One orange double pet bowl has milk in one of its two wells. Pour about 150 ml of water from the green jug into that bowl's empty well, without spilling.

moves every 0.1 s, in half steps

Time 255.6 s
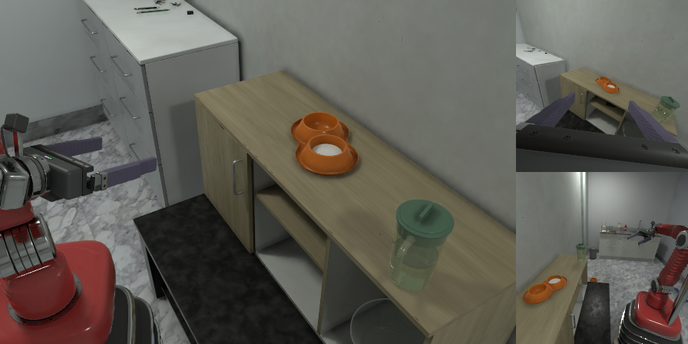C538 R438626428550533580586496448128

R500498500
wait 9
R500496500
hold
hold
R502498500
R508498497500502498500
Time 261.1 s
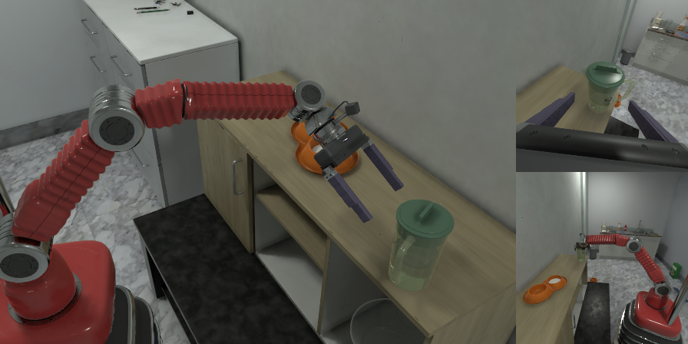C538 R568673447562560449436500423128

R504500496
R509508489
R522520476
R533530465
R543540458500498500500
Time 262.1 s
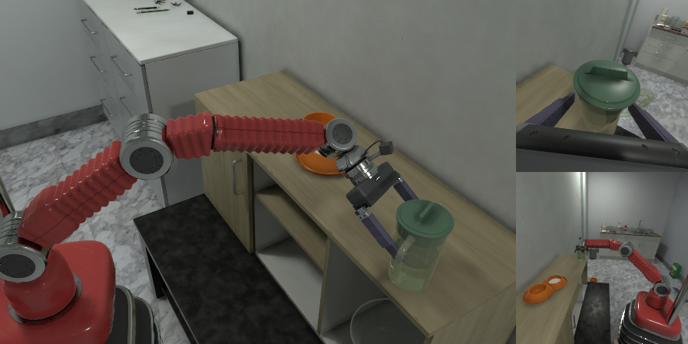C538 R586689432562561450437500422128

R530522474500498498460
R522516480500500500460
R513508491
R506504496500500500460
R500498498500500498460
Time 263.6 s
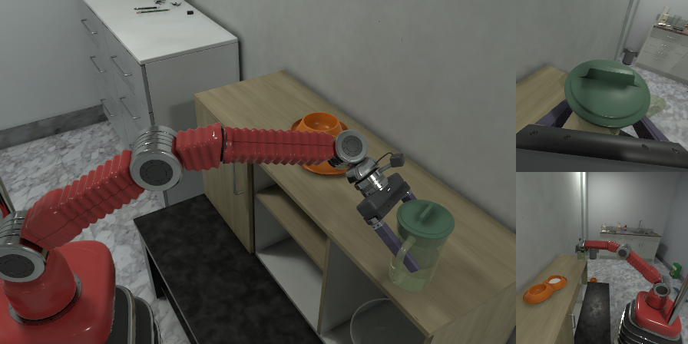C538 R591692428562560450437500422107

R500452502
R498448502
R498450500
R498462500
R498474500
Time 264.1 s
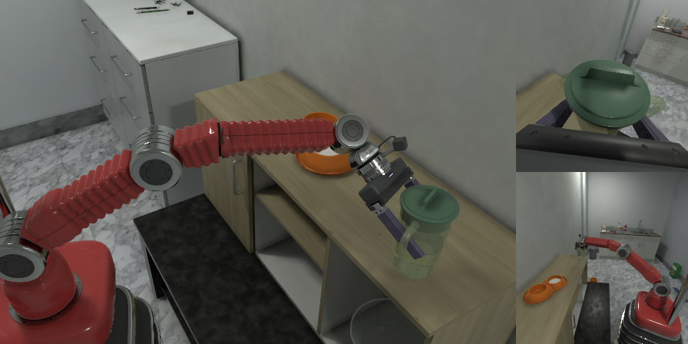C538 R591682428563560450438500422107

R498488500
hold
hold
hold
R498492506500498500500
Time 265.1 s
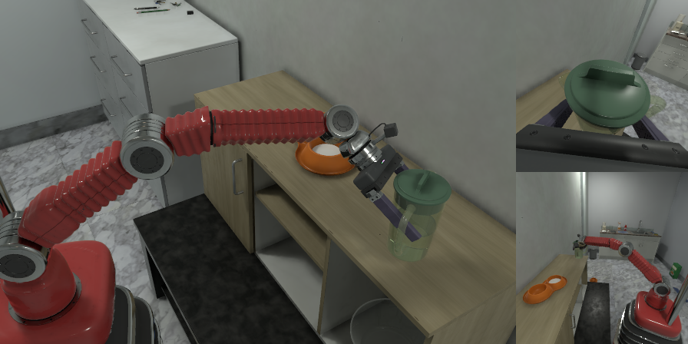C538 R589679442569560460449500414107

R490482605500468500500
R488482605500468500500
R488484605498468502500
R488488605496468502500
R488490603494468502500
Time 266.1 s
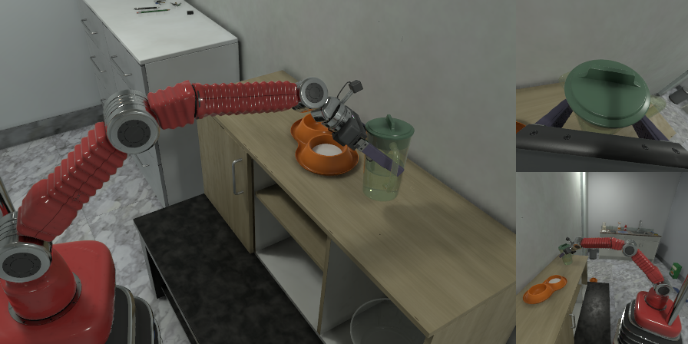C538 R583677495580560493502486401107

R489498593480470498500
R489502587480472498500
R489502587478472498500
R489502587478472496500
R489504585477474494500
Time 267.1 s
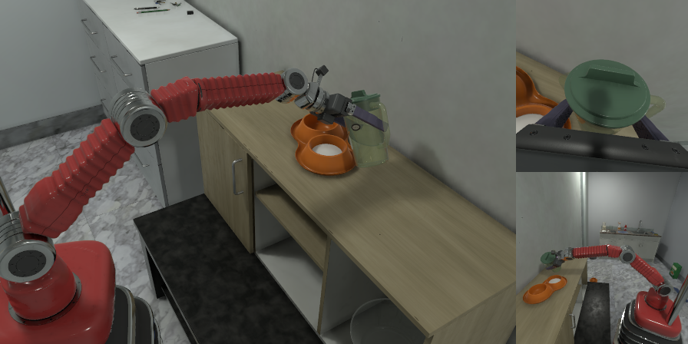C538 R578682539586551510541446426107

R488512581477476486500
R490510579479476486500
R490510577479476486500
R491508567481478485500
R491506561485482487500
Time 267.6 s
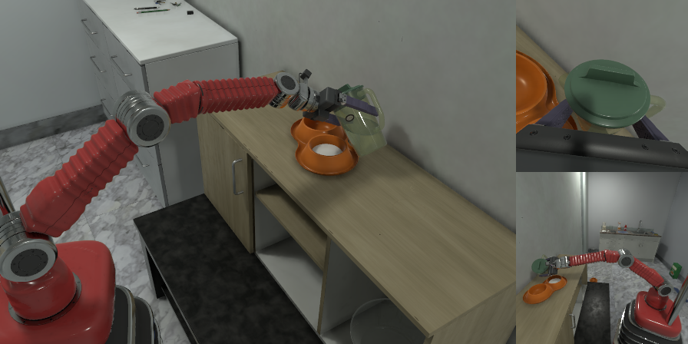C538 R576686557588543519545430445107

R492508549487484489500
R493504537489488491500
R496500524494492494500
R497498512496496496500
R498496504
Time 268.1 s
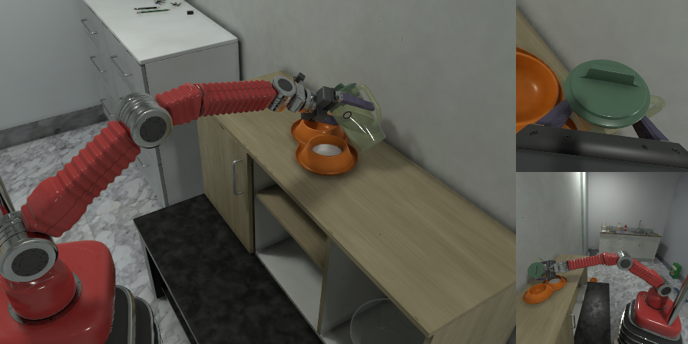C538 R575688566589539524546424454107

hold
hold
R498492500498500498500
hold
hold
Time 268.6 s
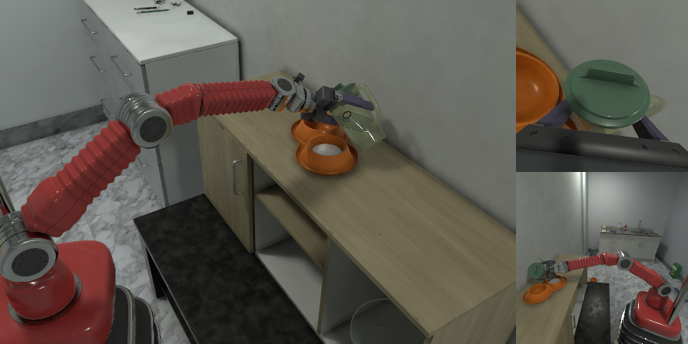C538 R575688566589539524546423455107

R500494498
hold
hold
hold
hold
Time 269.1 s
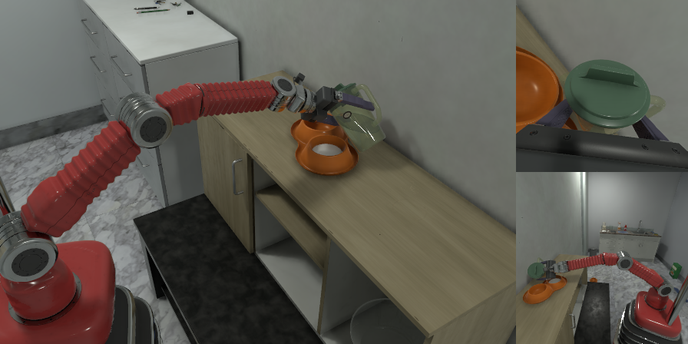C538 R575688566589539524546423455107

hold
hold
hold
hold
hold
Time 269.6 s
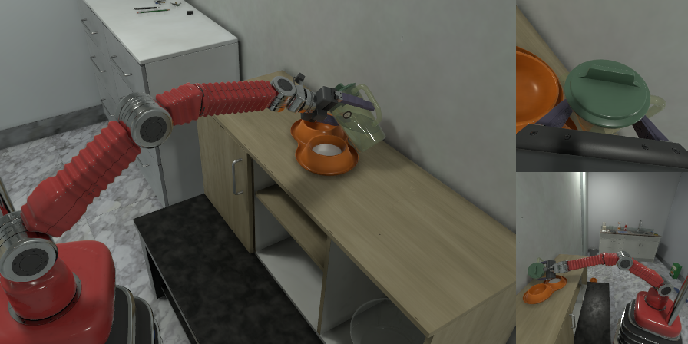C538 R575688566589539524546423455107

hold
hold
hold
hold
hold
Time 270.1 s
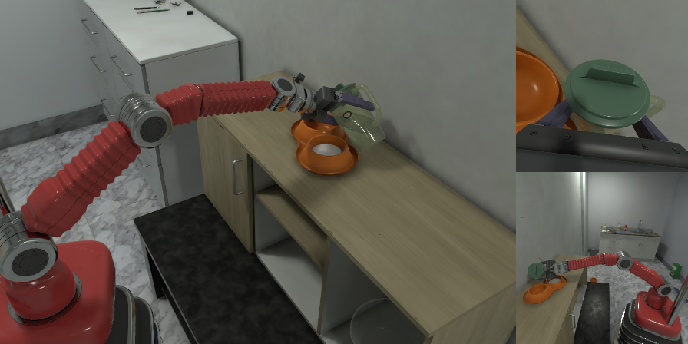C538 R575688566589539524546423455107

hold
hold
R498492500498500496500
R498492498495500492500
R498492498491500491500
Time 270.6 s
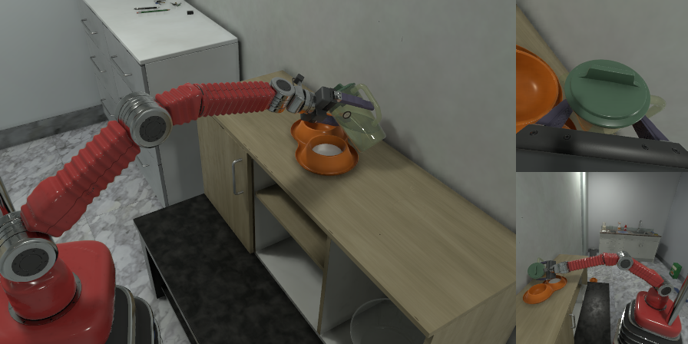C538 R575688566590536524543421456107

R498490498489500489500
R496492500489500489500
R496492500489498489500
R496494500491498491500
R498492500493500493500
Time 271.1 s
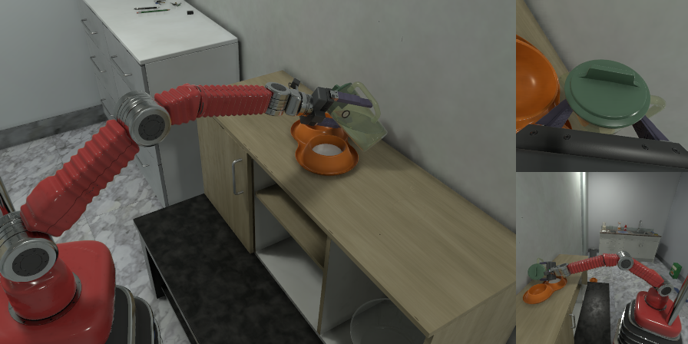C538 R574688565593531522537415463107

R498496500494500494500
R498496500
hold
R498492500498500498500
R498492500498500496500
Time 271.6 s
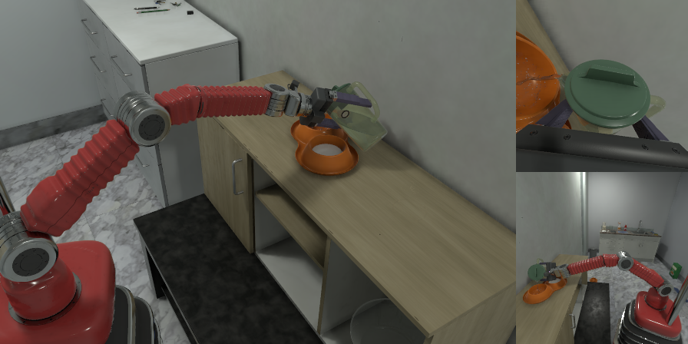C538 R574688566593530521535413465107

R498494500
R498496498498500496500
hold
hold
R498492500498502498500
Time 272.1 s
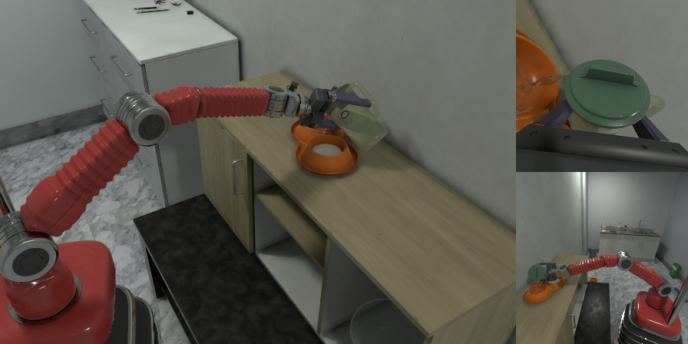C538 R574688566594528521534412466107

hold
R498494502498500498500
R500494500
R500494500498500498500
R498494498498500496500
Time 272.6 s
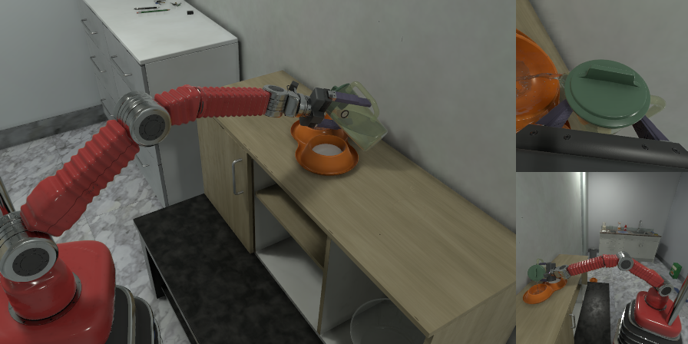C538 R574688566594528520533412467107

R498494500
R498494500498500498500
hold
R498494500498500498500
hold
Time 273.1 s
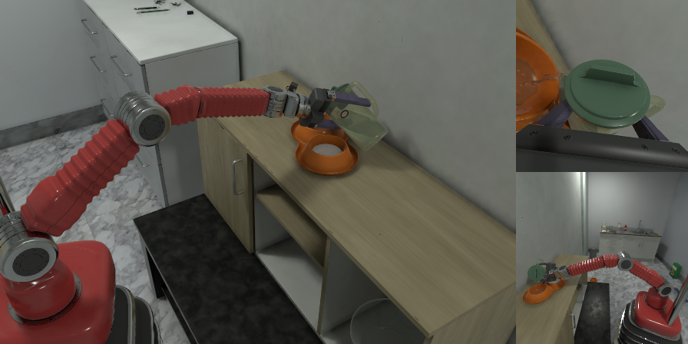C538 R574688566594527520533411468107

R498494500498500498500
hold
hold
R500494498498500496500
hold
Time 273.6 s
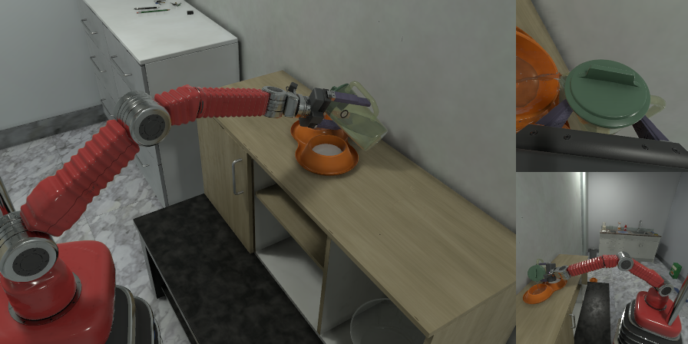C538 R574688566594526519531410469107

hold
R498494500
hold
hold
R498494500498500498500
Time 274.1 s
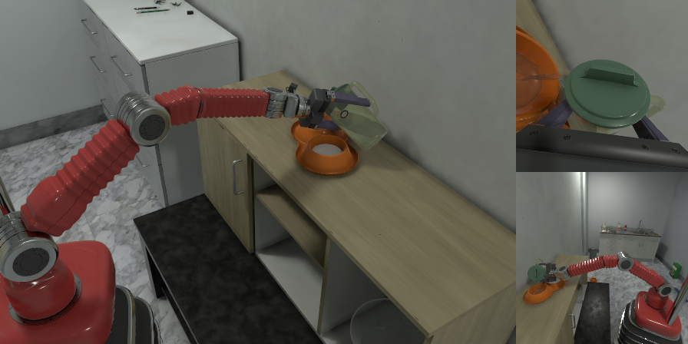C538 R574688566595526519531410469107

hold
hold
hold
R498494498498500498500
R498494500498500496500
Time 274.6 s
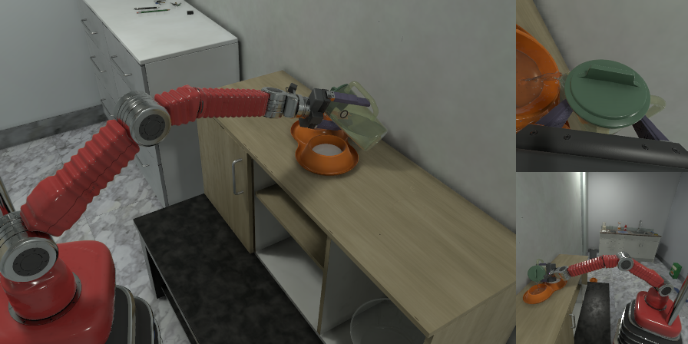C538 R574688566595526519531410469107

hold
R498496500498500498500
hold
R498494500498500498500
R498494500498500496500
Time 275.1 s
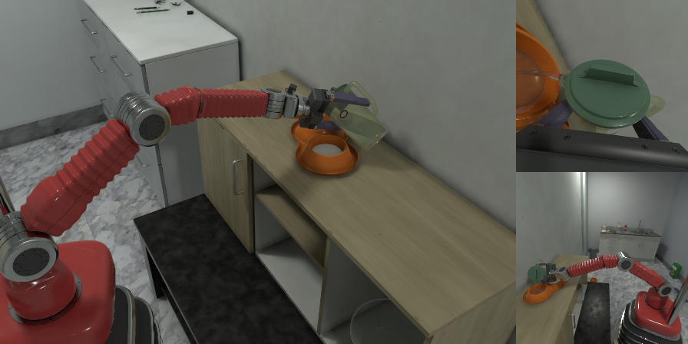C538 R574688566595525519530409470107

hold
R498494500498500498500
R498494500
R498494500498500498500
hold
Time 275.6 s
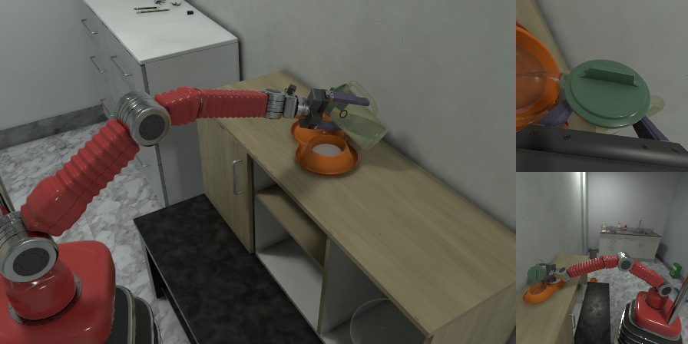C538 R574688566595524519529409471107

R498496500498500498500
hold
hold
R500494498502500500500
R502492498506500506500
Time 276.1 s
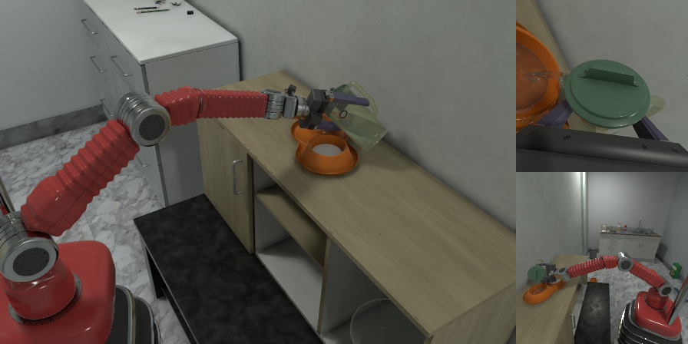C538 R574689566595525519529409470107

R502492496511500511500
R502490496513500513500
R502490496513500513500
R502492496515500515500
R500492498513500513500
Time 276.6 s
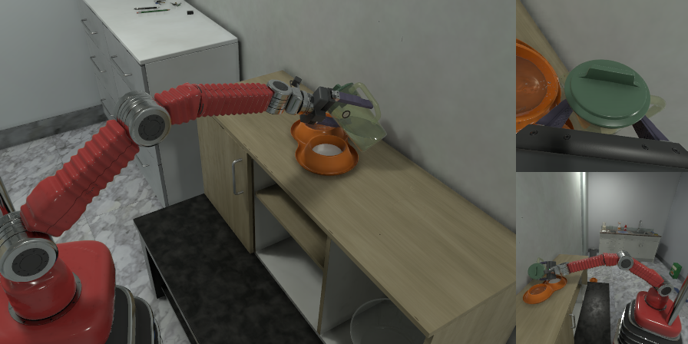C538 R574688565591535523541419459107

R500492500511500509500
R498492502506500506500
hold
R498494500500500500500
hold
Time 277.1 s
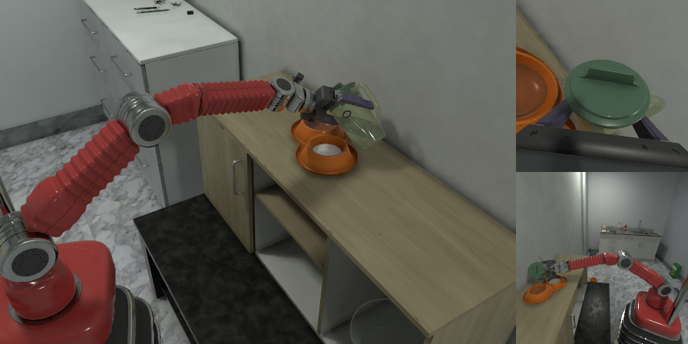C538 R574687565589538524545423455107

hold
hold
hold
R500494498
R500492498
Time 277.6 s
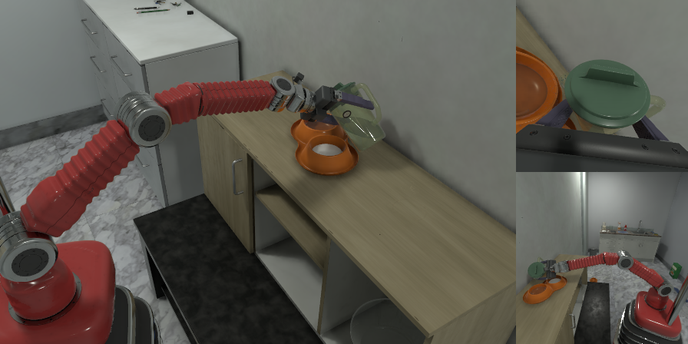C538 R574687565589538524545423455107

hold
hold
hold
hold
hold
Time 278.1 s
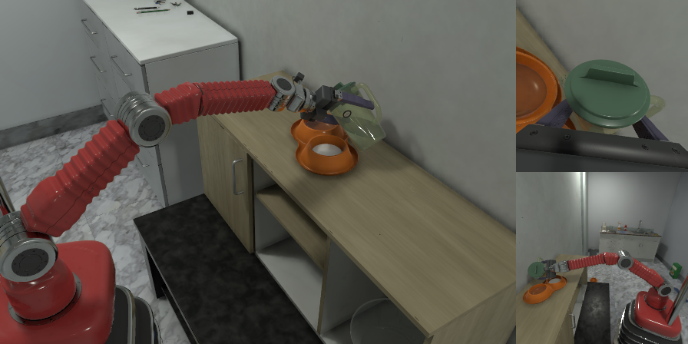C538 R574687565589538525545423455107

hold
hold
hold
hold
hold
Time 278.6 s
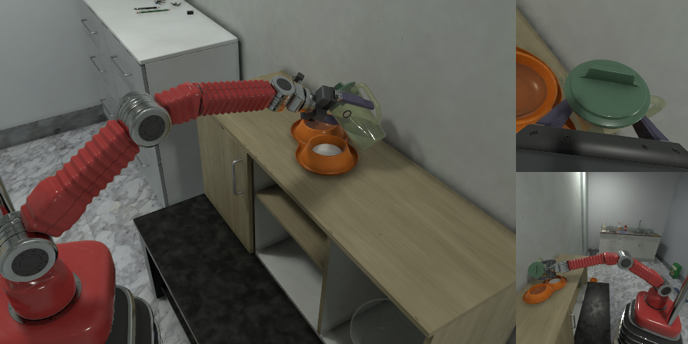C538 R574687565589538525545423455107

hold
hold
hold
hold
hold
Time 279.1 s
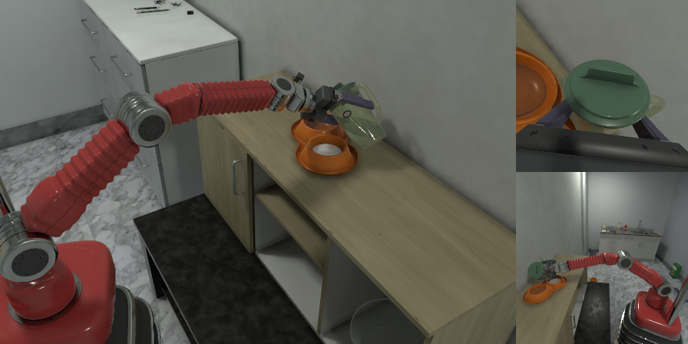C538 R574687565589538525545423455107

hold
hold
hold
hold
hold
